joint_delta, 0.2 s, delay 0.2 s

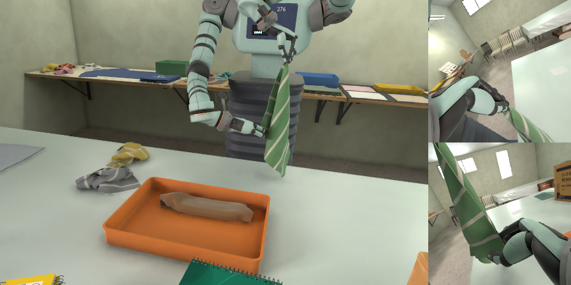R joints 37 8 -24 50 121 -94 3, 407 16 169, -72 51 -47, 57 82 1, 14, tips 13 25 104, 18 52 105, 3 51 106. L joints 112 26 -100 98 163 -135 -103, 373 80 397, 23 17 -96, 44 -89 -5, 0, tips 12 -37 105, 18 -39 104, 4 -39 105. Torso joints 388. Base. Camera 1283 77 470, -90 -22 -37, -25 97 3

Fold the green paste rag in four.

R500500500500500500500486t500507500i500491500m500491500 Lt506467480i496522487m500511494 B500500500
